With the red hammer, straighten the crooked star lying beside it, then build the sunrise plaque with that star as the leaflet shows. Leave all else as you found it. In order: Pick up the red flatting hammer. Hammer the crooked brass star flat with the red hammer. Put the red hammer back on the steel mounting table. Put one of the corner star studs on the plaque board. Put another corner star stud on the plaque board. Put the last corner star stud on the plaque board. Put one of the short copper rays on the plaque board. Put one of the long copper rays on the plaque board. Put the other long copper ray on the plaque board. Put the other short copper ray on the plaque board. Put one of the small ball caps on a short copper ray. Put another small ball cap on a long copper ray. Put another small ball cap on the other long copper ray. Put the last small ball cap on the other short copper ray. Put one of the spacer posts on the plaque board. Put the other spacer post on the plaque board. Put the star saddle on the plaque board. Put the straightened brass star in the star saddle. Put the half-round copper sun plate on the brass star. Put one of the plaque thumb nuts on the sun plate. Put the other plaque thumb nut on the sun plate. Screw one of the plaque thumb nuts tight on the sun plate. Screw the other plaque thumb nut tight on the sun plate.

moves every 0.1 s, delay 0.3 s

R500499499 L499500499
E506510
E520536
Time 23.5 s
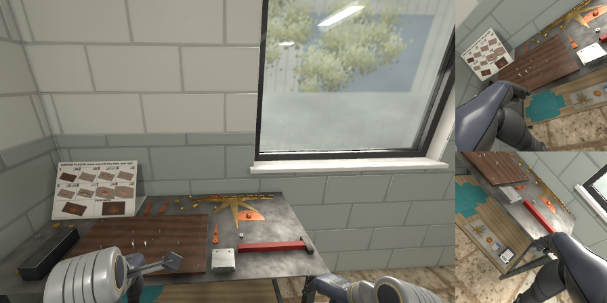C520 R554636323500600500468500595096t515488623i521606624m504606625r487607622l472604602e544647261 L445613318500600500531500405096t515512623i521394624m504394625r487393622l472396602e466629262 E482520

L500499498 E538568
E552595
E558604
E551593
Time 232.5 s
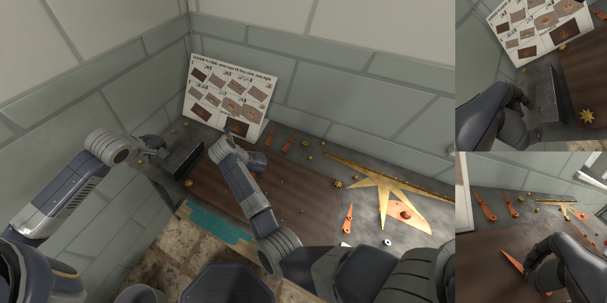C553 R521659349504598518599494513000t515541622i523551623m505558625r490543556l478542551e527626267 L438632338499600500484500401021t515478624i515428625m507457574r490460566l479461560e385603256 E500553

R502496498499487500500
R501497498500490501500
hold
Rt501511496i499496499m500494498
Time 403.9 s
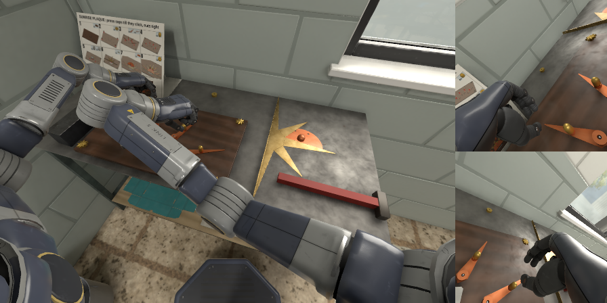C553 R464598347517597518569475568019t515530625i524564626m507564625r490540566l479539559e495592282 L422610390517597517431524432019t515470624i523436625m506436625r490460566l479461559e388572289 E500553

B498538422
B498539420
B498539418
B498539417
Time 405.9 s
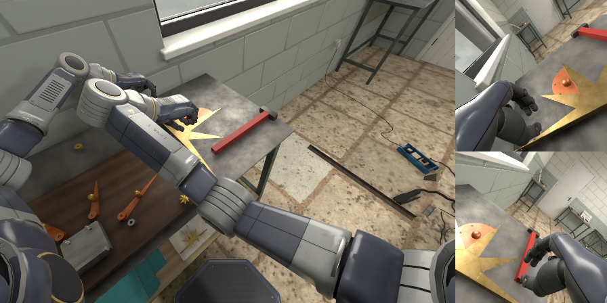C553 R464598347517597518569475568019t515530625i524564626m507564625r490540566l479539559e495592282 L422610390517597517431524432019t515470624i523436625m506436625r490460566l479461559e388572289 E500553

hold
hold
hold
hold
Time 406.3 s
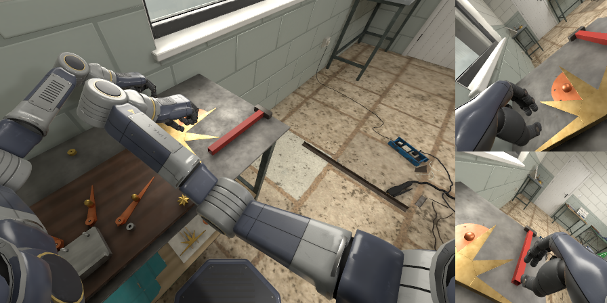C553 R464598347517597518569475568019t515530625i524564626m507564625r490540566l479539559e495592282 L422610390517597517431524432019t515470624i523436625m506436625r490460566l479461559e388572289 E500553

R499512498 L497509496
R498525496 L493518492500499500500
R496536495500499501500 L492520492
R494540494 L493517493501499500500
R496536495500499500500 L497510495
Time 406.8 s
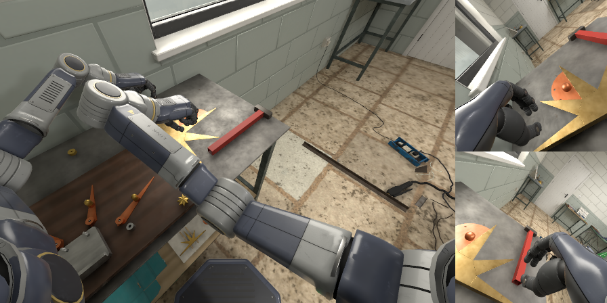C553 R463602347517597518569475568019t515530625i524564626m507564625r490540566l479539559e495594280 L420613389517597517431524432019t515470624i523436625m506436625r490460566l479461559e387574287 E500553

R498525497500499500500
R500513498
hold
hold
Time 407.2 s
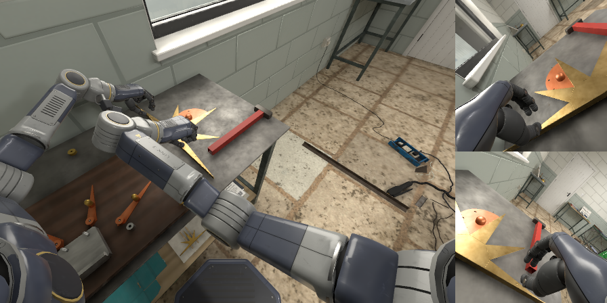C553 R461618345517597518568475569019t515530625i524564626m507564625r490540566l479539559e497600277 L418619387517597518432525431019t515470624i523436625m506436625r490460566l479461559e386578285 E500553

hold
R500506498 L501506498
R501513497 L501514498
R501519497 L500519498e503508500
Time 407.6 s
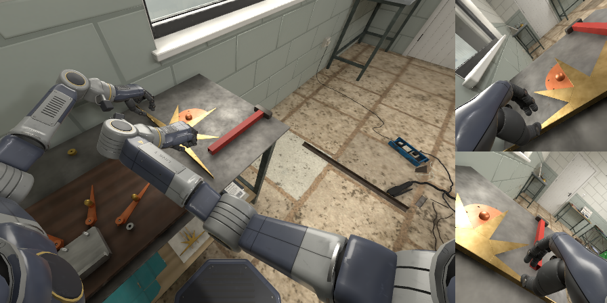C553 R461620345516597518568476569019t515530625i524564626m507564625r490540566l479539559e497600277 L418619387517597518432525431019t515470624i523436625m506436625r490460566l479461559e386578285 E500553

R501520498 L501520498
R501517499 L501517498
R501513499 L501513499
R501507499 L501506499
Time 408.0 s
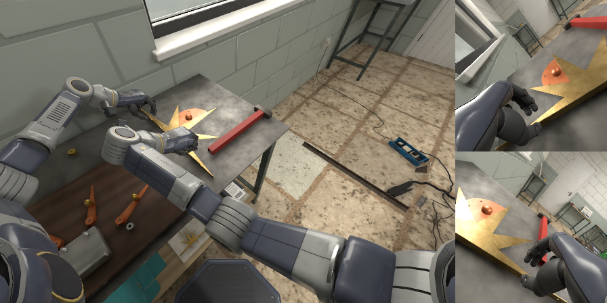C553 R461627345516597518568476569019t515530625i524564626m507564625r490540566l479539559e499603275 L418627387517597518432525431019t515470624i523436625m506436625r490460566l479461559e387581285 E500553

hold
L501499499
Rt500505500i500495500m500495500 Lt500496500i500503501m500505500
hold
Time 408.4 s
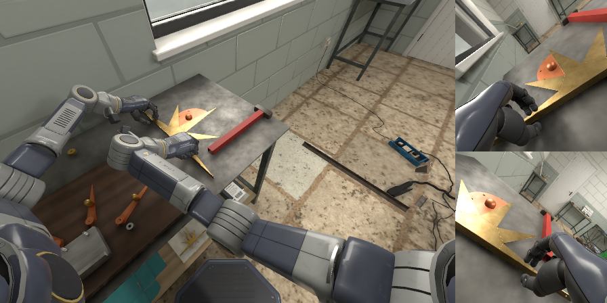C553 R461631345516597518568476569019t515530624i524564626m507564625r490540566l479539559e499604275 L418630387517597518432525431019t515470624i523436625m506436625r490460566l479461559e388583285 E500553

Rt500505500i500494500m500495500 Lt500496500i500504500m500505500
R501499499t500505500i500494500m500495500 Lt500496500i500506500m500505500
Rt500505500i500494500m500495500 Li500506500m500505500
Rt500505500i500494500m500495500 Lt499497500i500506500m500506500
Rt500505500i500495500m500495500 Lt499496500i500506499m500506499
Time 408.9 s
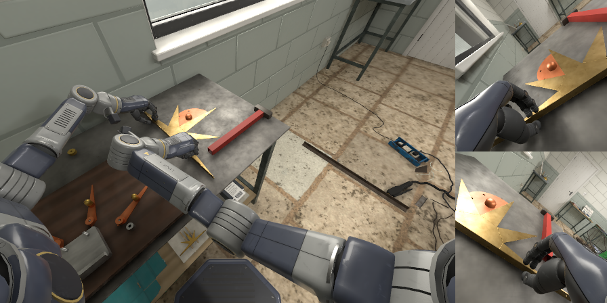C553 R461631345516597518568476569008t515535625i524558626m507559625r490540566l479539559e499604275 L418631387517597518432525431010t515466624i523440626m506441625r490460566l479461559e388583285 E500553

Rt500506498i499496498m499498499 Li500505499
Rt502518492i497490495m499493495r500501498l500501498 Lt500496500m500500499
Rt504529485i496485492m499488492r500500497l501500497 Lt501494498m499504498
Rt504531484i496484492m499486492l501500497 Lt502481492i498508496m499510495r500499498l500500498
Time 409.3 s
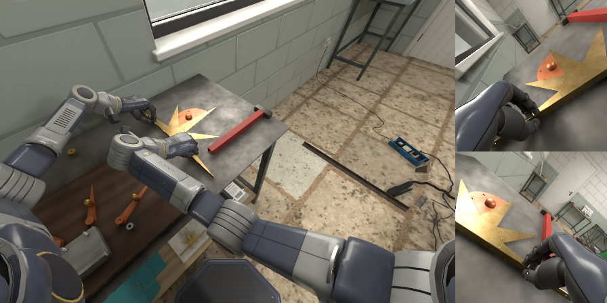C553 R461631345516597518568476569000t515539625i524553626m507554626r490540566l479539559e499604275 L418630387517597518432525431000t515462624i523447625m507447626r490460566l479461559e388583285 E500553

Ri495483492r500500497l501500497 Lt504471485i496514493m498516491r500500497l501500497
Rr500500497 Lt504470484i496515493m498516491
Rl500500498 Lt504470485i497515493r500500497l501499497
Rt504530484r500501497l500500498 Li498516493m497516491r500500497
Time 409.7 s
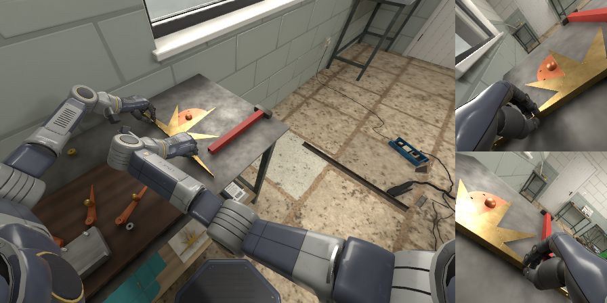C553 R461631344516597518568476569000t516542624i527552625m507553624r490540563l479539556e499604275 L418631387517597518432525431000t515460624i524448625m507448625r490460565l479461558e388583285 E500553

Li496515493r500500497l500500498
Rm500486492r500501497l500501498 Lr500500497l500500498
hold
Li500516493r500499497l500499498
